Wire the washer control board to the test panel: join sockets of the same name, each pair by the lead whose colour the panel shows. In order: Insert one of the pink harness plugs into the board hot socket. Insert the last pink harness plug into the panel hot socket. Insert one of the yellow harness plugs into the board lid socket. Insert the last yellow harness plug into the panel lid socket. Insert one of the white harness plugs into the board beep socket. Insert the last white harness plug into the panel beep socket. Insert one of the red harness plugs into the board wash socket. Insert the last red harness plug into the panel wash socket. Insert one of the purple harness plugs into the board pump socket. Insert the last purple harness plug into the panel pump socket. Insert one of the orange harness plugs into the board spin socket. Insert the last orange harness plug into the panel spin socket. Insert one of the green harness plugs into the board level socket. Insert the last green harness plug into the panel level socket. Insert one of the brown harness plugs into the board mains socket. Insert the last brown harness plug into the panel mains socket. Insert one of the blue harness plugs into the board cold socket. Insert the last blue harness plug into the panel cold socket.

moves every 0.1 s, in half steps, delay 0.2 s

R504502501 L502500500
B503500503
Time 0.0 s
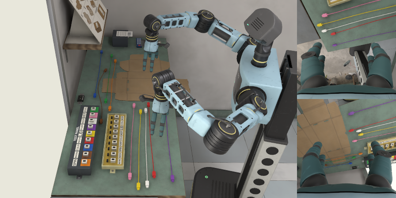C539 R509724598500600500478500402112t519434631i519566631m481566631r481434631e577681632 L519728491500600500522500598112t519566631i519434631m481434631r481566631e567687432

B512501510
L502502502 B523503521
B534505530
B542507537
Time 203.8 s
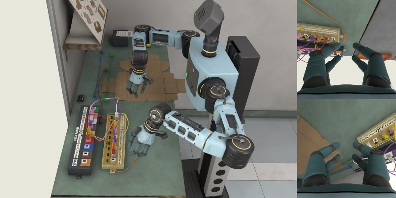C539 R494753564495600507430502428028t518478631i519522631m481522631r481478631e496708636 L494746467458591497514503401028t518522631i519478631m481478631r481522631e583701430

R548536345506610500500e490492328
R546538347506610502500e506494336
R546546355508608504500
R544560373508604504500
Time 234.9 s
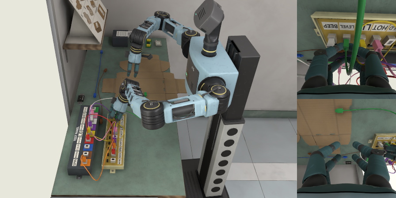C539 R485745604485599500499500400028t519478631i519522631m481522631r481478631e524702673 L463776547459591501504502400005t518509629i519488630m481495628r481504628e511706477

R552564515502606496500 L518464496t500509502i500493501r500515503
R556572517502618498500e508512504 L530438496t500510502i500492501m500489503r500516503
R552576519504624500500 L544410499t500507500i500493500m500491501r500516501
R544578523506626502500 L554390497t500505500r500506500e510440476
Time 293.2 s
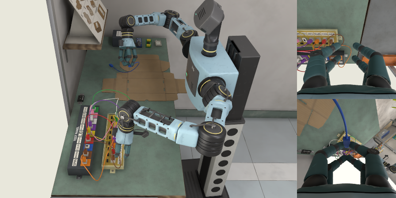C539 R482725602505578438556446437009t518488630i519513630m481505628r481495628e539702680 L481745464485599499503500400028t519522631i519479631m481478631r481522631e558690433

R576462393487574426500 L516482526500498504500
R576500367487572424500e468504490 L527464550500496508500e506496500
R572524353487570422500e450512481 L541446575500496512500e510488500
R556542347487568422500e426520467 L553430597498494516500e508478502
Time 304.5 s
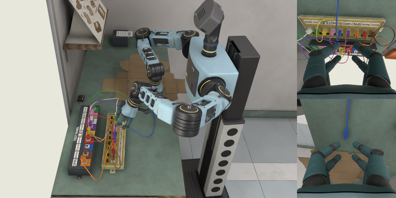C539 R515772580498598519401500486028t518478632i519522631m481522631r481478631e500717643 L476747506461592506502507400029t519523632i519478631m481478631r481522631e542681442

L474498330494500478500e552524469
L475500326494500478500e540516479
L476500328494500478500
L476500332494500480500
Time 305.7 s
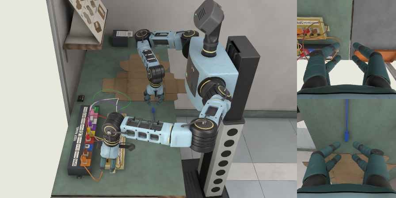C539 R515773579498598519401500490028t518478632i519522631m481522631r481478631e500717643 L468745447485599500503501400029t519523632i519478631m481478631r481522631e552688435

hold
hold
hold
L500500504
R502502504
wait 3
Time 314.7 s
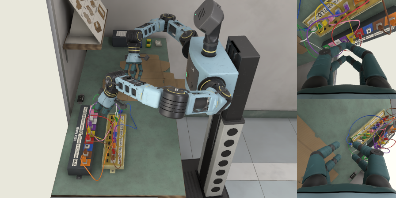C539 R487745591499588453453458422028t519477631i519522631m481522631r481478631e533708677 L453740515467593514459499409000t519505631i519494632m481493630r481505630e528674458

R495500544560446527500 L437558431502452510500i500505497
R495500538552454523500e462498477 L457572457500470508500e472546512
R500502530542464517500e472496484 L472580478t500497499
R500502518528476510500 L484576492500494502500
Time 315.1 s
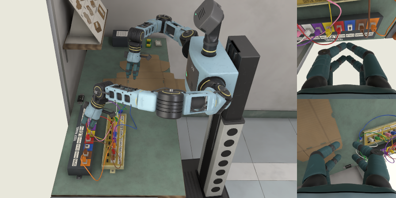C539 R485745600490598486489485402028t519478631i519522631m481522631r481478631e525708673 L438747498459591500498500400000t519506631i519494631m481493630r481506630e524679460

L492562498t500498499i500505498
L496542500
L500524500
Lr500497499
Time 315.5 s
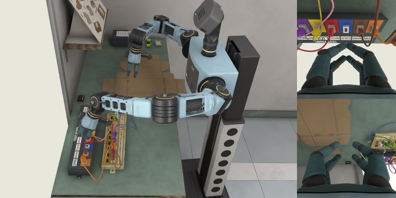C539 R484745603485599499502499400028t519478631i519522631m481522631r481478631e523708672 L434757497458591498503500400000t519506631i519493631m481493630r481506630e521684461

hold
hold
Li500504498
hold
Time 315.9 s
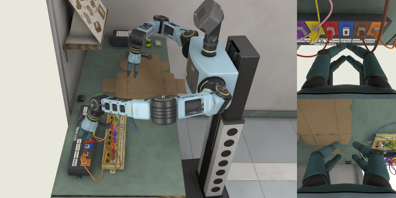C539 R485745603485599499503500400028t519478631i519522631m481522631r481478631e523708672 L434760497458591498503500400000t519506631i519493631m481493630r481506630e521686461

R496502508 L506492502502494500500t500500499i500502498m500501499r500499499
R482504522 L512476506508482498500t500507500i500494500m500495500r500505500
R457506545 L524450516516462494500t500515501i500485501m500489501r500512501
R433508571 L538424529526438490500t500516501i500484501m500487501r500514501
R423510583 L555412553534418488500t500511500
R429510577 L571418579538402487500e510444522
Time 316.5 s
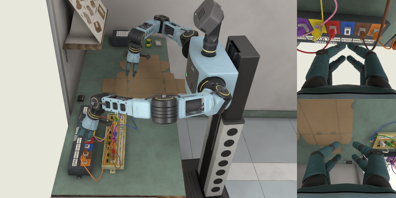C539 R480746607485599499503500400028t519478631i519522631m481522631r481478631e526707674 L436756498459591498515505401014t519516631i519485631m481486631r481512631e522683461

R449508557 L585434603540392485500t500501500i500499500m500498500e503442536
L594452621538388483500t500499500e495446552
L600466631536384483500e489452562
R498500504 L602474637534384480500e487456572
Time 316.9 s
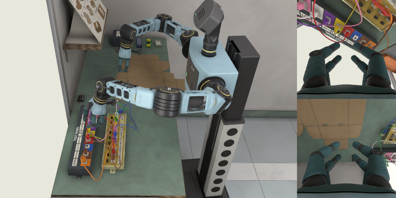C539 R470747619486599499503499400028t519478631i519522631m481522631r481478631e528707675 L447743510467594498562521425030t519523631i519477632m481479631r481520631e523674465

L602482641532382482500t500499500e487458580
L600490641528382482500t500499500i500501500e485464590
L594506643526380482500t500499500e483474600
L590522643522380482500e482484610
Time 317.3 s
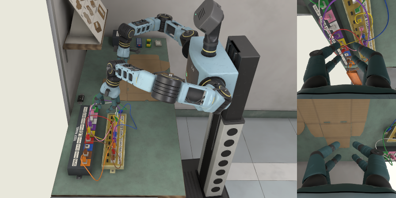C539 R469747620485599499503500400028t519478631i519522631m481522631r481478631e528707675 L460739529476597498593523473028t519522631i519478632m481479631r481521631e522668473

L584542643520380482500e480498618
L578558639518380482500e482510622
L568574627514382482500e484522618
L556592605512386482500e484536606
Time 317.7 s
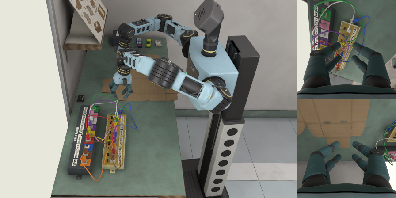C539 R469747620485599499503500400028t519478631i519522631m481522631r481478631e528707675 L476742555487599498588512545027t519521631i519479631m481479631r481521631e518665494

L543596577508400484500e483546582
L527586548506422488500e481552550
L518564526504448494500e484544526
L510538512502472498500
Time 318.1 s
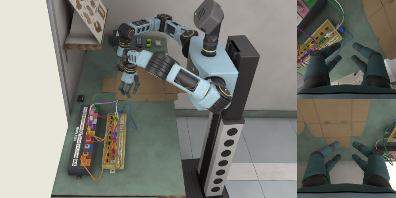C539 R469747620485599499503500400028t519478631i519522631m481522631r481478631e528707675 L484755571498600499548502588027t519521631i519479631m481479631r481521631e516671509

hold
L504506500
hold
hold
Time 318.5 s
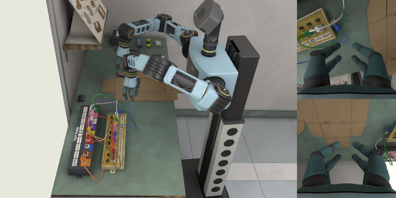C539 R469747620485599499503500400028t519478631i519522631m481522631r481478631e528707675 L485762573500600500532501595027t519521631i519479631m481479631r481521631e515675510

hold
L502518498502496500500t500497499i500505498m500504499r500496499
L502538498500494500500t500490497i500517494m500516495r500484495
L500562498500492500500t500496499i500508498m500507498r500493498e484544504
L500574498500492500500t500489496i500517493m500517493r500483493e482554504
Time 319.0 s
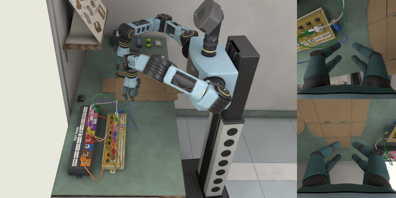C539 R469747620485599499503500400028t519478631i519522631m481522631r481478631e528707675 L485762573500600500532500595025t519521631i519479631m481479631r481520631e514675510

L500570498t500503502i500493503m500494503r500507503e482554502
L502554498t500500502i500498503m500498503r500502503e488542500
L502534498t500501503i500496504m500497504r500503504
Lt500497501
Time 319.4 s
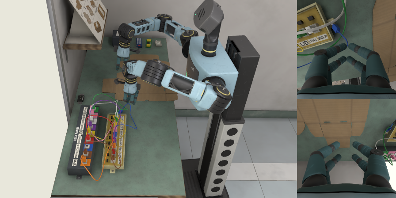C539 R469747620485599499503500400028t519478631i519522631m481522631r481478631e528707675 L485772573500600500528500596002t519512628i519493627m481492627r481508627e512682511

Lt500496501i500503501m500503501r500496501
L502504498t500495500i500504500m500504500r500495500
Lt500494500i500504500m500505500r500495500
Lt500494500i500505500m500505500r500495500
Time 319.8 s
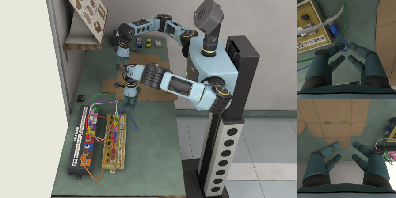C539 R469747620485599499503500400028t519478631i519522631m481522631r481478631e528707675 L485776573500600500527500596006t519511632i519490631m481490631r481510631e511685511

Lt500494500i500504500m500505500r500495500
L502500500t500494500i500505500m500505500r500494500
L504492498t500494499i500506499m500506499r500494499
L504484498502504500500i500507499m500507499r500494499
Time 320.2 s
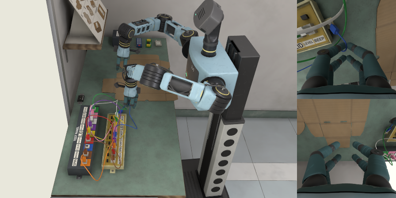C539 R469747620485599499503500400028t519478631i519522631m481522631r481478631e528707675 L485776573500600500527500596000t519506632i519492632m481493632r481507632e511686511

L506468498504508500500t500490495i500513494m500513494r500487494
L510454498506512500500t500477487i500531480m500531480r500468479
L516444496506522500500t500467476i500544461m500544461r500456460
L520438494508530502500t500465472i500546455m500546454r500454453
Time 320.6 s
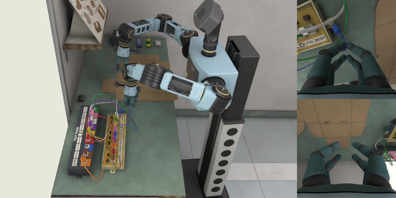C539 R469747620485599499503500400028t519478631i519522631m481522631r481478631e528707675 L485774573500600501529500596000t519505633i519493633m481494633r481506633e511684510

L526442492508542502500t500466473m500545455r500454454
L528448488508548502500i500546456
L524462488506544502500e504480468
L520474490504536502500e504484476
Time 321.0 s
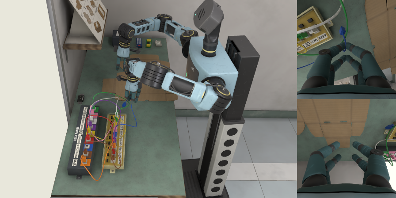C539 R469747620485599499503500400028t519478631i519522631m481522631r481478631e528707675 L488765573499600505542496591000t519503631i519494632m481495632r481504632e512679504

L514486494e502492486
L510494496502512500500e502494494
Le500498498
hold
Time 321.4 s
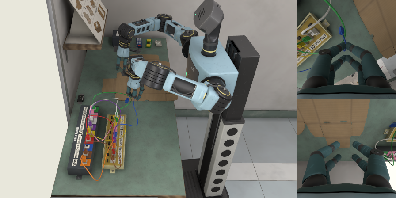C539 R469747620485599499503500400028t519478631i519522631m481522631r481478631e528707675 L491760572499600508561495579000t519503631i519494632m481495632r481504632e513676500

hold
hold
L498494496502500500500
L494484492504500500500
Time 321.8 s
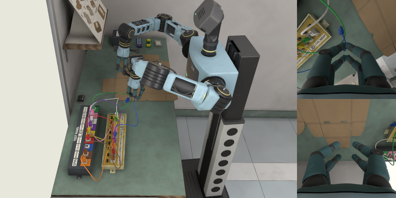C539 R469747620485599499503500400028t519478631i519522631m481522631r481478631e528707675 L491759572500600508562494578000t519503631i519494632m481495632r481504632e513676499

L490464486508502500500
L486448480510506502500
L488430480514510502500
L492424482514514502500
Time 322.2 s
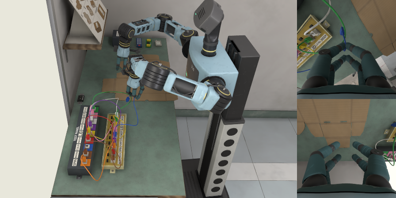C539 R469747620485599499503500400028t519478631i519522631m481522631r481478631e528707675 L490756570500599510563492577000t519503631i519494632m481495632r481504632e513675495

L496432484514514502500
L498446488510512502500
L500468492
L502484496
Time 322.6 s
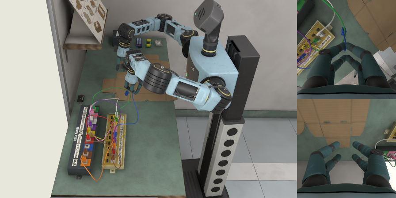C539 R469747620485599499503500400028t519478631i519522631m481522631r481478631e528707675 L489746568499599517567488573000t519503631i519494632m481495632r481504632e515673489

hold
hold
hold
hold
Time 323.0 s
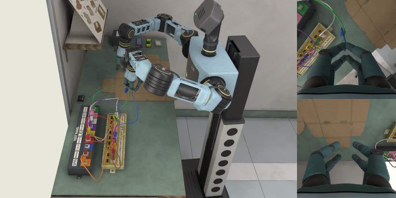C539 R469747620485599499503500400028t519478631i519522631m481522631r481478631e528707675 L488741568499598520570486570000t519503631i519494632m481495632r481504632e515672487

Le490528492
L504502500e478564484
Le470596480
L502502498e470612484
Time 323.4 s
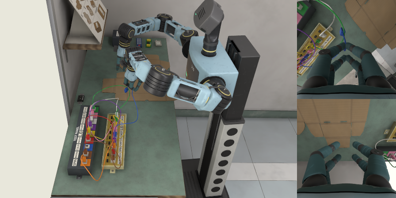C539 R469747620485599499503500400028t519478631i519522631m481522631r481478631e528707675 L488741568499598519570487570000t519503631i519494632m481495632r481504632e514676485

Le476618490
Le482624500
Re498504498 Le488622510
L502504496502492506500e496594506
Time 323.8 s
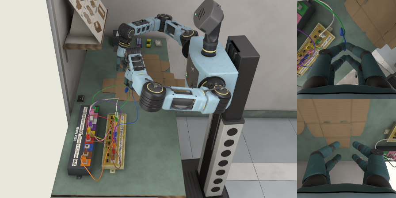C539 R469747620485599499503500400028t519478631i519522631m481522631r481478631e528707675 L488741568500598520570486570000t519503631i519494632m481495632r481504632e510694483

L502508494504484512500
L502512492504468524500
L504516490505454536500
L506520490507442546500
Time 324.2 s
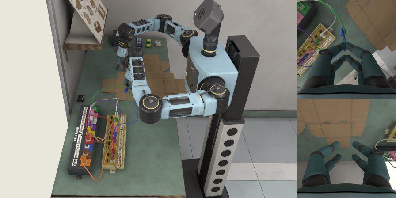C539 R469747620485599499503500400028t519478631i519522631m481522631r481478631e528707675 L488742567493598521565489575000t519503631i519494632m481495632r481504632e510706483

L506522490509436552500
L506524492511436552500
L506522494511440550500e504578530
Re498494500 L504518494509448542500e513626544
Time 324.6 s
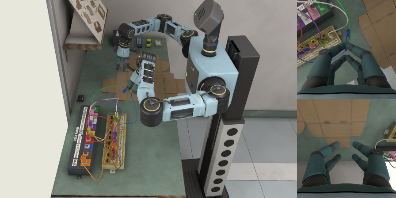C539 R469747620485599499503500400028t519478631i519522631m481522631r481478631e528707675 L488745566462591517539500592000t519503631i519494632m481495632r481504632e510706481

L504514494508458532500e521638546
L504510494506470520500e519594536
Le514552522
hold
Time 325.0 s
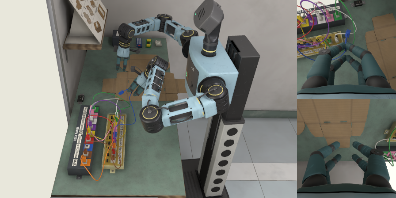C539 R469747620485599499503500400028t519478631i519522631m481522631r481478631e528707675 L488747565442581509515500599000t519503631i519494632m481495632r481504632e512723487

L502502498
hold
hold
hold
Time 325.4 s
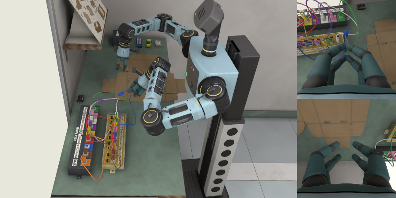C539 R469747620485599499503500400028t519478631i519522631m481522631r481478631e528707675 L488748565440580507512500599000t519503631i519494632m481495632r481504632e513726488

hold
L504500498498510498500
L508500498498522494500
L514498496494542486500
